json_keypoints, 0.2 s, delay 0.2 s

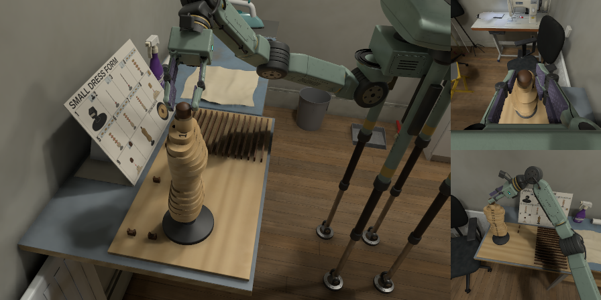R 757 495 389, 3 84 -55, 100 -5 -2, 38. Base. Camera 643 1059 756, 3 -76 -65, -100 -8 4
{"arm": {"points": [753.6, 394.9, 455.0, 728.0, 496.4, 389.7, 786.0, 493.8, 388.7]}, "base": [0.0, 0.0, 0.000]}

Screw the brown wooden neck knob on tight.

{"arm": {"points": [768.0, 396.0, 455.6, 733.1, 493.4, 390.4, 779.9, 498.5, 390.0]}}
